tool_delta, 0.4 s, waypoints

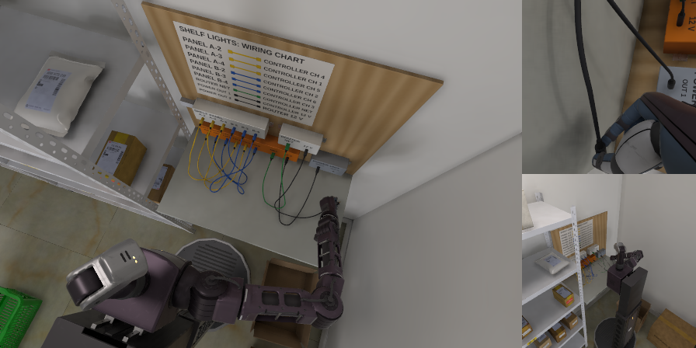R 305 1095 248, 67 70 26, -43 7 90, 2, tips 11 27 105, 13 48 106, 6 37 57, -8 35 50, -18 34 46. Base. Camera 1977, 1 94 33, 100 -1 0

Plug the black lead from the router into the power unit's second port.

R475521467498492450498t500507498i501494499m500500500r500500500l500500500 B500500500
